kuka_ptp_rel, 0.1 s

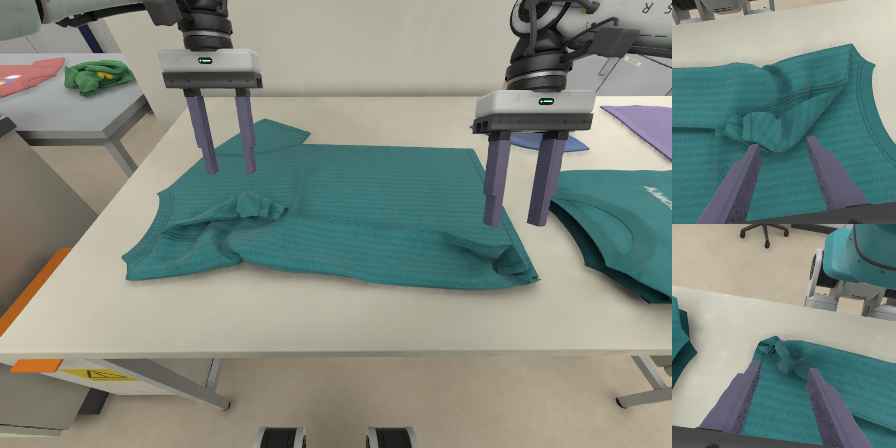R joints 115 34 -119 73 -47 113 -146, 409 -261 898, -58 0 -81, -2 100 1, 56. L joints 113 12 -125 44 -44 108 -154, 520 180 907, -38 -1 -92, -2 100 0, 55. Torso joints 212. Base. Head 0 49. Camera 148 0 1179, 66 0 -75, 0 -100 0

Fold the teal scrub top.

R: PTP_REL {A1 2.52, A2 1.46, A3 -0.70, A4 2.99, A5 -0.52, A6 -2.19, A7 0.71}
L: PTP_REL {A1 2.18, A2 2.51, A3 0.06, A4 4.88, A5 -0.48, A6 -2.38, A7 1.39}
SET_torso({t1 1.8})
